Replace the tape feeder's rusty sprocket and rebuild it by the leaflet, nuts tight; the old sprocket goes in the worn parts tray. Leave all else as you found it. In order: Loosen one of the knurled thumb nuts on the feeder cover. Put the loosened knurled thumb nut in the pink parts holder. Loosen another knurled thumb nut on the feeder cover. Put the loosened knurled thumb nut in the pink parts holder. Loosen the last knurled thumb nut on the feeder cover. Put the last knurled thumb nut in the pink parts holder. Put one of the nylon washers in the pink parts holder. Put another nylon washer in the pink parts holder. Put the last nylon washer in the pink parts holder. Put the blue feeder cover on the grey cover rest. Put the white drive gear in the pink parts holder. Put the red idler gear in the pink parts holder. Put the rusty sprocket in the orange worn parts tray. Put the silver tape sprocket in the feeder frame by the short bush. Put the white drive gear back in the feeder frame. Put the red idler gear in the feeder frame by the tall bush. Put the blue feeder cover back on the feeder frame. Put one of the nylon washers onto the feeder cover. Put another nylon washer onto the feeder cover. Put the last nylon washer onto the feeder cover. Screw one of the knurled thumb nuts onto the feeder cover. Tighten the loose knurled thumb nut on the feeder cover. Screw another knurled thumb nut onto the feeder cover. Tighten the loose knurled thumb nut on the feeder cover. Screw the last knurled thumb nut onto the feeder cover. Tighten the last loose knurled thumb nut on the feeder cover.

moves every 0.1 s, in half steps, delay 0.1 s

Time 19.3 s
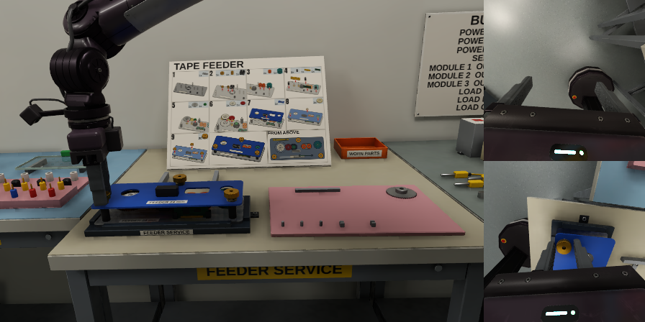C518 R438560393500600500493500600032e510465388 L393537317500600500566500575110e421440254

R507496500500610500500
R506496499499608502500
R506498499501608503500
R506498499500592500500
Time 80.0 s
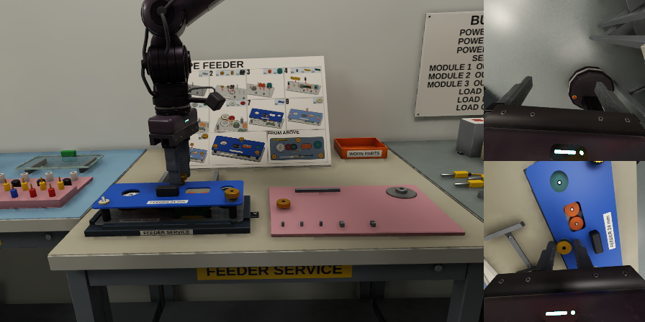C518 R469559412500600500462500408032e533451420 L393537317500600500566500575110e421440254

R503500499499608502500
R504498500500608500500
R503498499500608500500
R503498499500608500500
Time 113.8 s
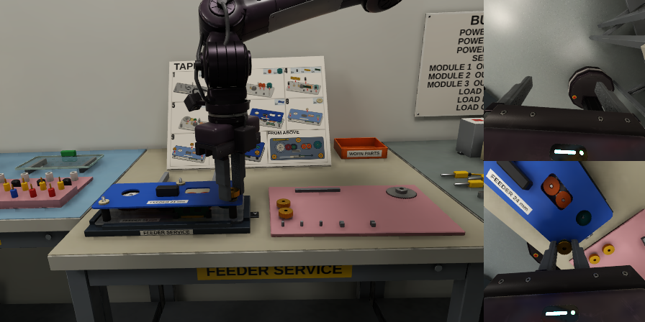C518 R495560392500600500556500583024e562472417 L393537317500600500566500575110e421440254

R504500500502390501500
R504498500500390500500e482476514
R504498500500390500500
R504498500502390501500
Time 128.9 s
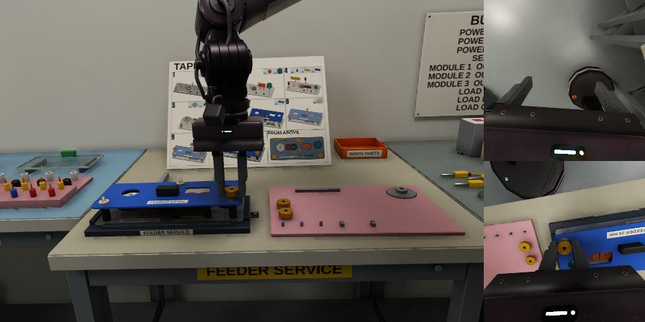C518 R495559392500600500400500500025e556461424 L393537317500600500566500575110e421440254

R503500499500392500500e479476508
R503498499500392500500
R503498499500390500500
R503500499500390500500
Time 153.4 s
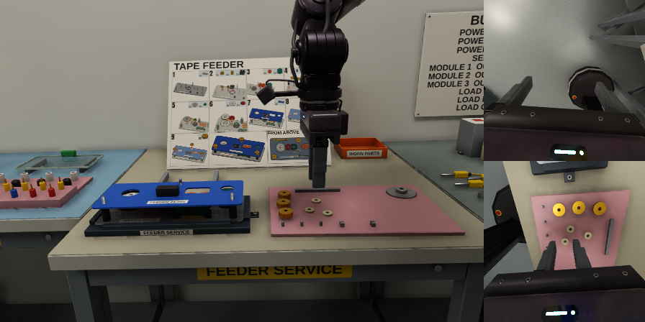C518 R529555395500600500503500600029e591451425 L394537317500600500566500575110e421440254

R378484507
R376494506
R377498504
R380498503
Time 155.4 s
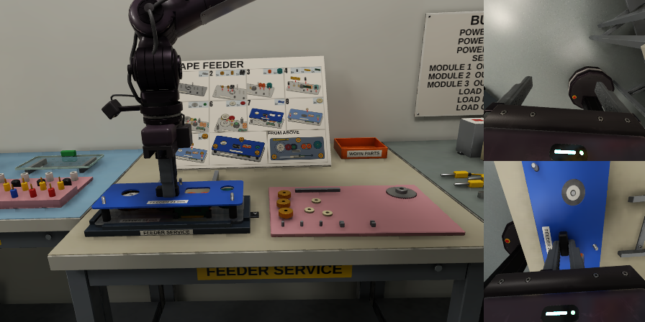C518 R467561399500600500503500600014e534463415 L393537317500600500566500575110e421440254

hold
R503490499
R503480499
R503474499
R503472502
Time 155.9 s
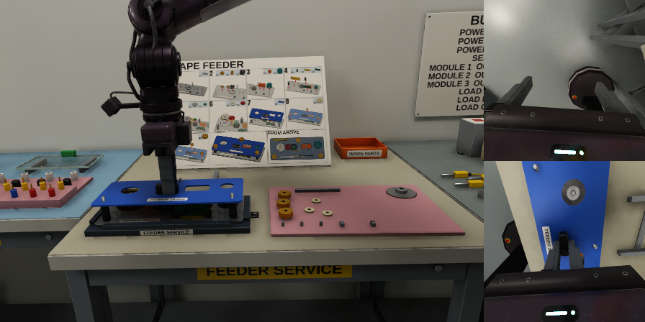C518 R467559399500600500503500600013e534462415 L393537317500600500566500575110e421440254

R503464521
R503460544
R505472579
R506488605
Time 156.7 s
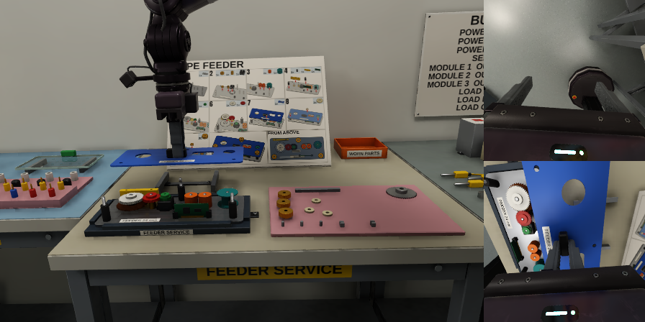C518 R468551428500600499503501600013e537455420 L393537317500600500566500575110e421440254

R506570536
R504562509
R502544497
R505524496
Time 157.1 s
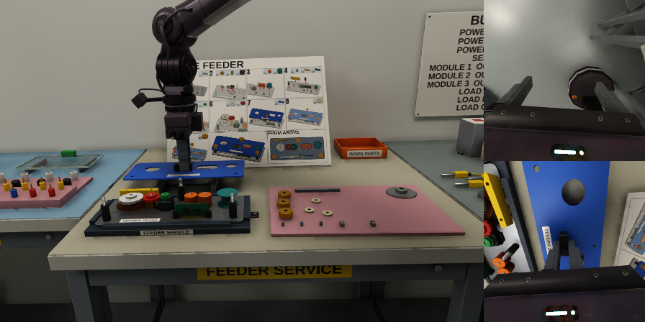C518 R468565438500600499503501600013e529460414 L393537317500600500566500575110e421440254

R505508496
R507502497
hold
hold
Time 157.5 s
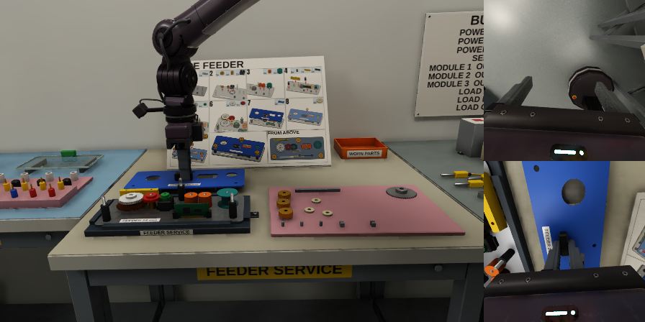C518 R468568438500600500503500600013e527462411 L393537317500600500566500575110e421440254

hold
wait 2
R508496495
hold
hold
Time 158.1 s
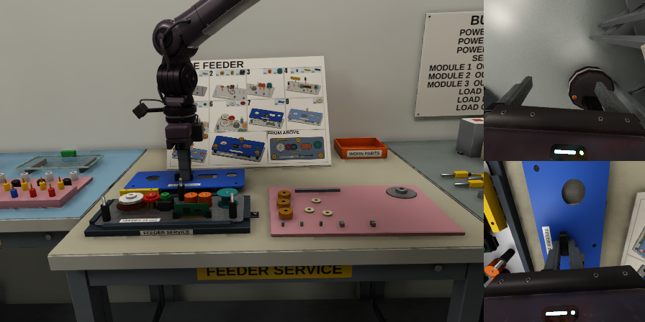C518 R468568438500600500503500600013e528462412 L393537317500600500566500575110e421440254

hold
R504498498500500500517
hold
hold
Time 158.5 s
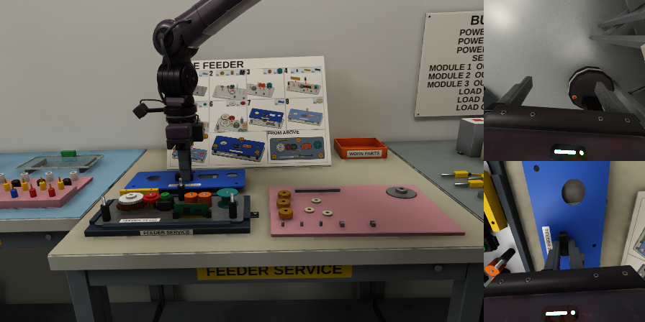C518 R468568437500600500503500600013e528462412 L393537317500600500566500575110e421440254

hold
R506496499
hold
R506484499
R504458498e510476518
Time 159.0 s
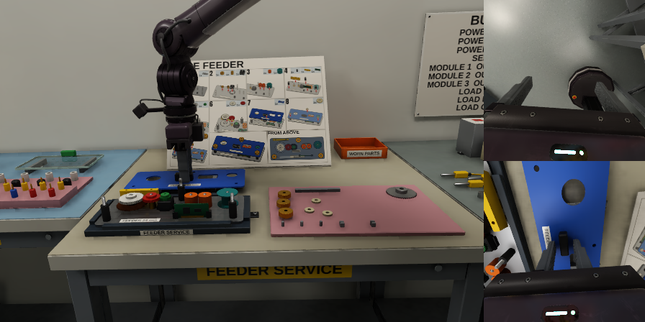C518 R468568437500600500503500600030e528462412 L393537317500600500566500575110e421440254

R496436483
R479424454
R461436426
R445462407
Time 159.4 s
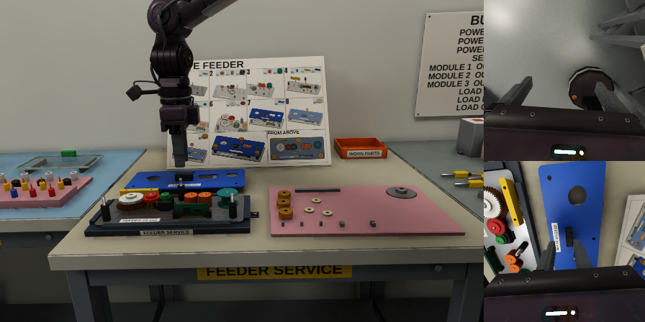C518 R466556433500600500503500600030e532456417 L393537317500600500566500575110e421440254

R438490396
R437506393
R448524409
R471548444
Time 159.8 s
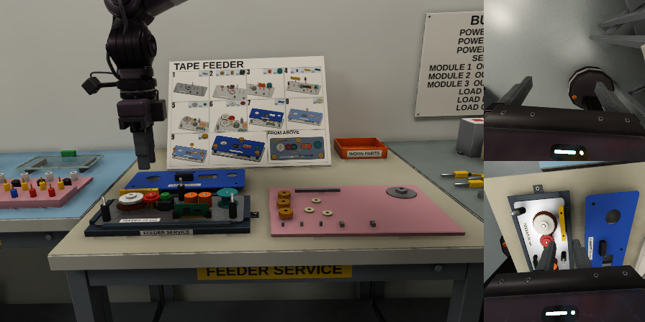C518 R452552412500600500503500600030e521457409 L393538317500600500566500575110e421440254

R492554479
R502540497
R504522500
hold
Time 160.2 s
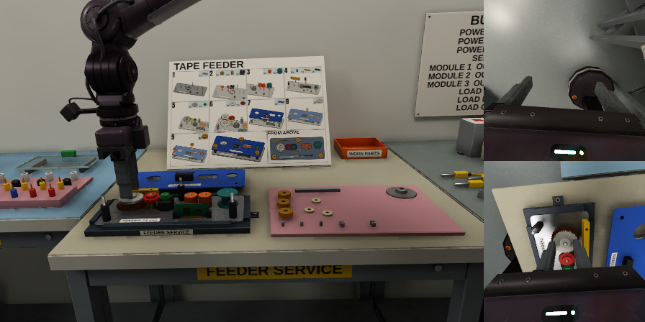C518 R447563404500600500503500600030e514461398 L393537317500600500566500575110e421440254

hold
hold
hold
R506498499502500501470
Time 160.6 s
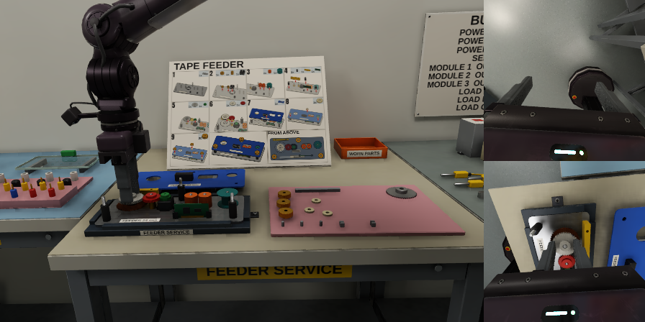C518 R447564404500600500503500600030e514461398 L393537317500600500566500575110e421440254

hold
R507498500
hold
hold
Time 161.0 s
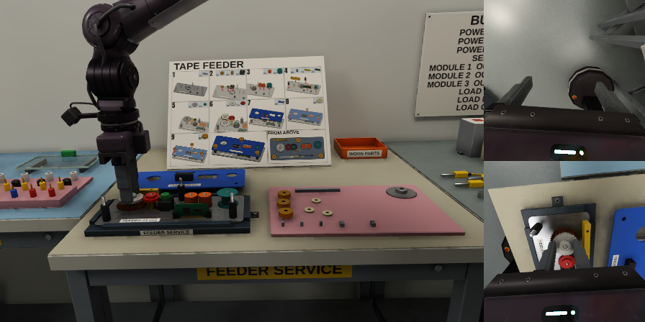C518 R447564404500600501503499600022e514462398 L393537317500600500566500575110e421440254

hold
R504490498
R504474498
R515458498497500501500
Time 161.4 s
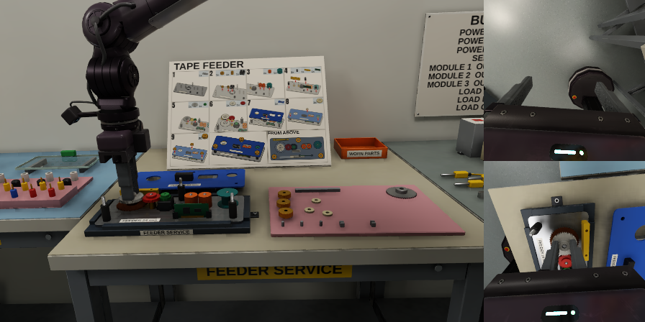C518 R447563404500600501503499600019e514461398 L393537317500600500566500575110e421440254

R539444498e538480556
R569446498e562484571
R599466496e586496570
R618486496
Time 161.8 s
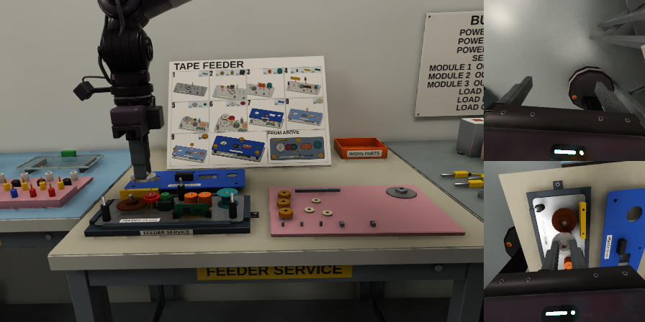C518 R457552403499600500502500600019e524458411 L393538317500600500566500575110e421440254

R624496494
R622498493
R620500492
R620502492
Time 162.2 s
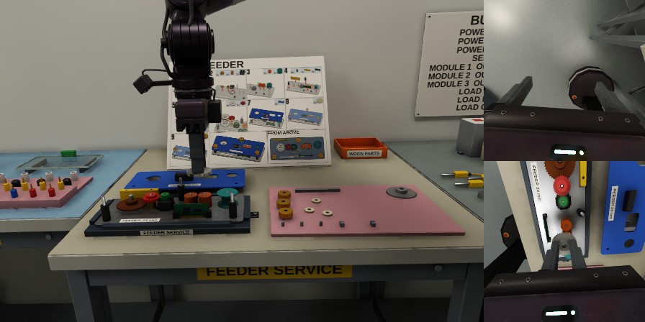C518 R483551402499600500503500600019e548459423 L394537317500600500566500575110e421440254

R620500492
R620500492e598476513
R621500495
R622500493
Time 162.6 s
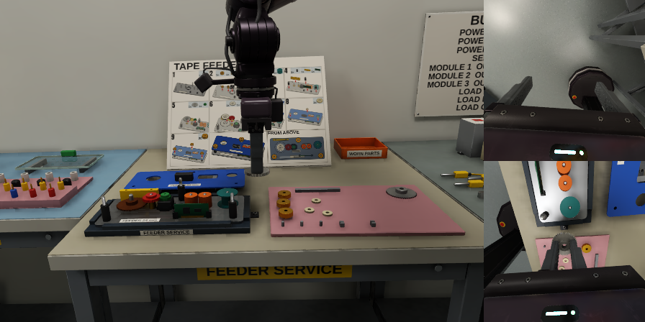C518 R509551401500600500503500600019e571456427 L393537317500600500566500575110e421440254

R620500492
R618502491
R619504494
R613516492
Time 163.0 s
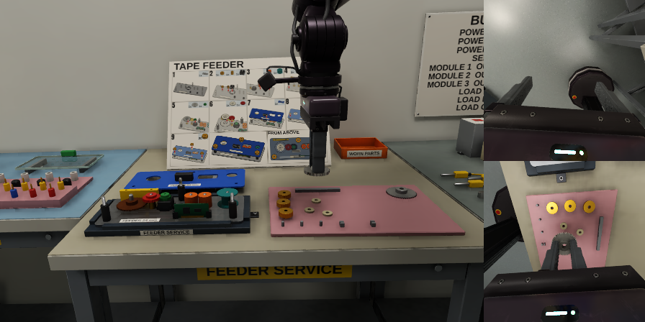C518 R536552399500600500503500600019e594448424 L394537317500600500566500575110e421440254

R603542493
R578562496
R543572499
R515566498
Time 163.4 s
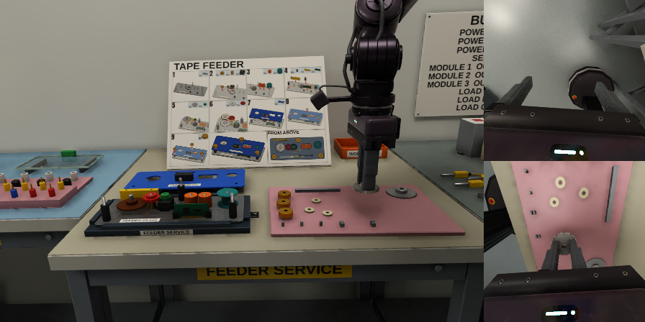C518 R555562398500600500503500600019e608440419 L394537317500600500566500575110e421440255

R503544499
R501522498
hold
hold
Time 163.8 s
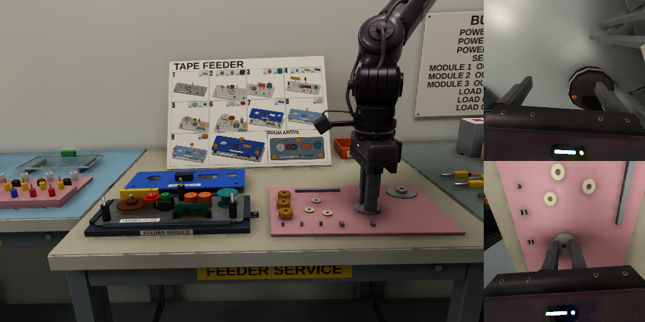C518 R556571398500600500503500600019e605446420 L393537317500600500566500575110e421440255

hold
hold
R500500500
R500500500502500501511
hold
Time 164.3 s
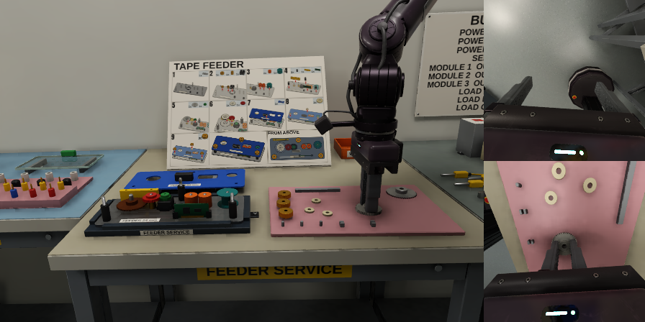C518 R556571398500600500503500600019e605446420 L394537317500600500566500575110e421440255

R501500498500500500500
hold
hold
hold
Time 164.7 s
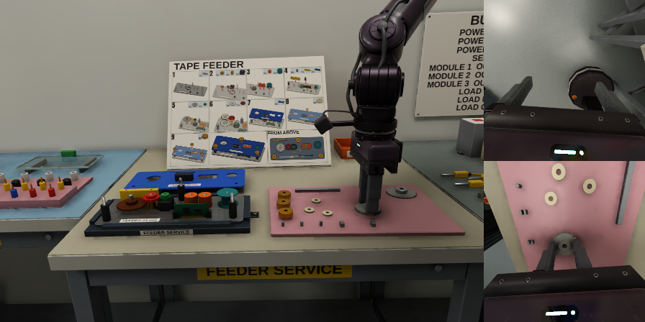C518 R556570398500600500503500600030e605446420 L394537317500600500566500575110e421440255

R503496499
R501476498
R498450499
R477428500
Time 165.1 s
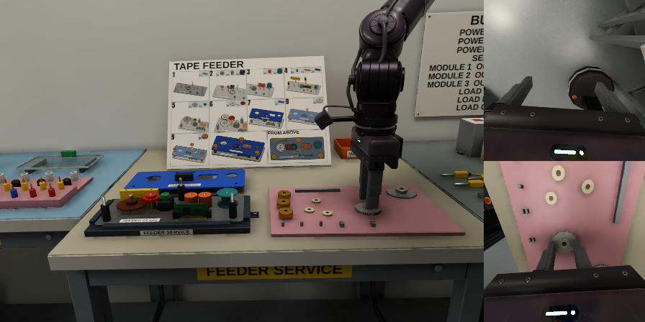C518 R556567398500600500503500600030e606444419 L394537317500600500566500575110e421440255

R450416502
R421436503e459514521
R396466504
R383486507
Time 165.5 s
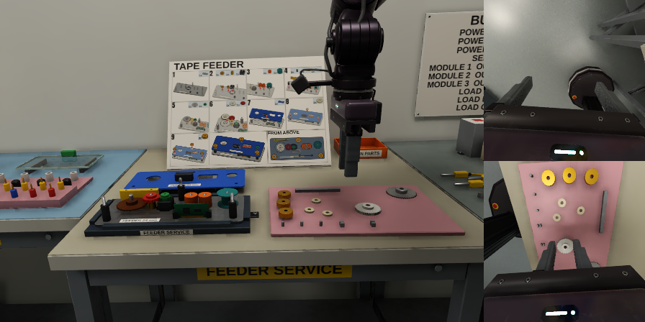C518 R543553399499600500503500600030e605441421 L394537317500600500566500575110e421440255

R381494506
R382498504
R383498503
R385498504e385526504
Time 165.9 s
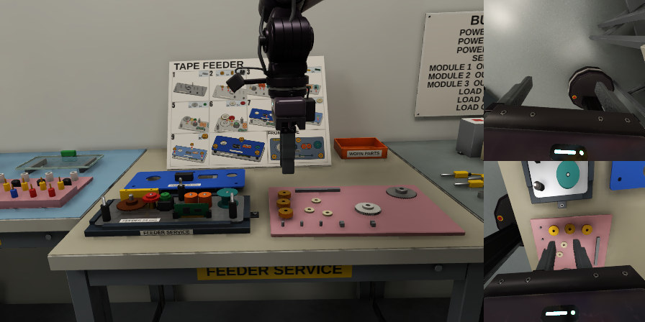C518 R516552401500600500503500600030e583453426 L393537317500600500566500575110e421440254

R384498506
R384498506
R384498506
R384498506
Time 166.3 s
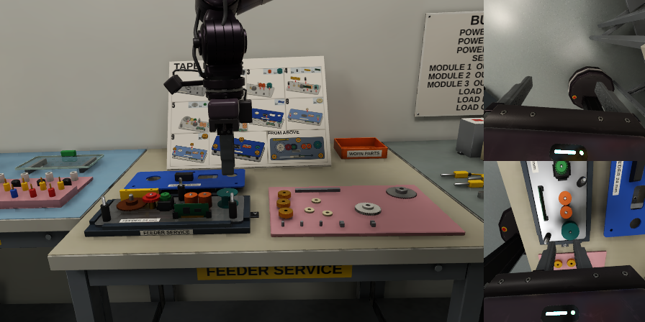C518 R490552402500600500503500600030e559458426 L393537317500600500566500575110e421440254

R385500504
R386506505
R395518506
R430536506
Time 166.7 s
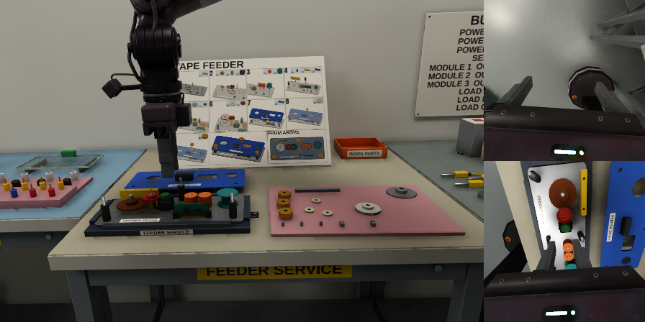C518 R464553403500600500503500600030e536460418 L393537317500600500566500575110e421440254

R470552503
R495548504
R505532503
R506514501
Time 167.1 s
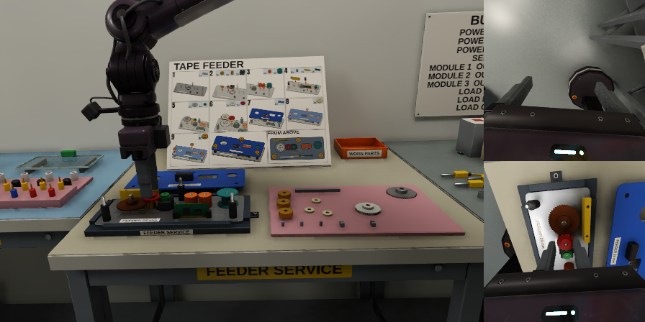C518 R456563404500600500502500600030e525462408 L393537317500600500566500575110e421440254

hold
hold
hold
hold
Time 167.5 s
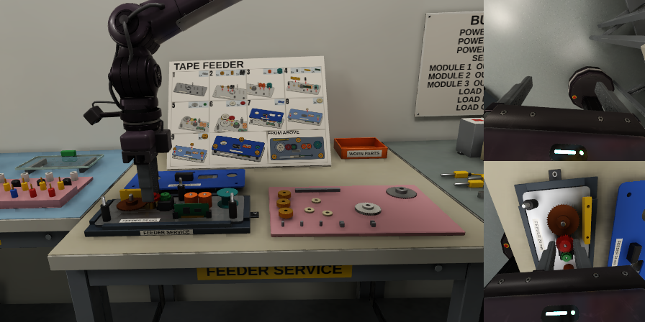C518 R457564404500600500503500600030e524463408 L393537317500600500566500575110e421440254

R503498502
hold
hold
hold
R504498500500500500470
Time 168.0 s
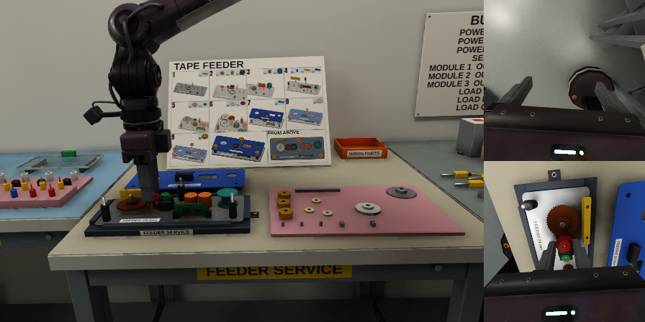C518 R456564404500600500503500600030e524463408 L393537317500600500566500575110e421440254

hold
hold
hold
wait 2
R503492499
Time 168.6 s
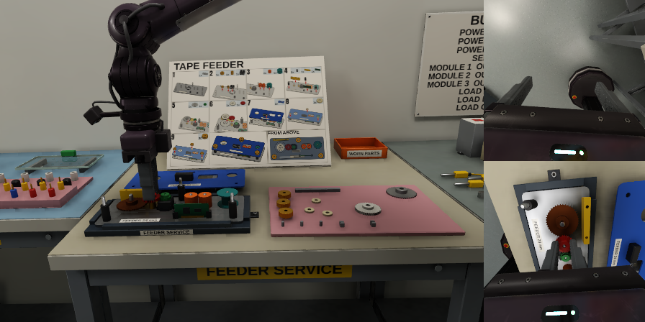C518 R457564404500600500503500600019e524463408 L393537317500600500566500575110e421440254

R503474499
R516456501
R544444501e537478542
R576448502e563480553
